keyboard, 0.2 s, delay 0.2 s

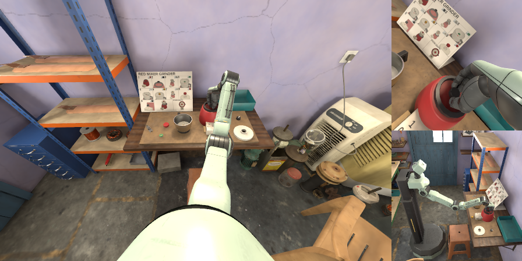R 111 513 738, -1 100 1, -31 -1 95, 24, tips 19 34 148, 31 78 150, 8 77 150, -14 48 76. Base. Head 0 46. Camera 665, 0 72 70, 100 0 0

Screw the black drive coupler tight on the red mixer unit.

> e18 x15 ring 0 1 -2
